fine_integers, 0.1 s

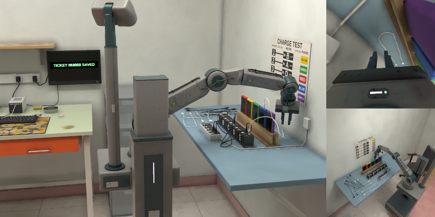R 69 -717 95, 35 -18 -92, 48 88 2, 20. Base. Camera -1716 241 670, 95 -18 -25, -18 -98 0
6854,-71739,9481,6761,26572,-1182,1972,0,0,0

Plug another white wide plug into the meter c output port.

6958,-71775,8705,6751,26577,-1181,1972,-2,-1,0
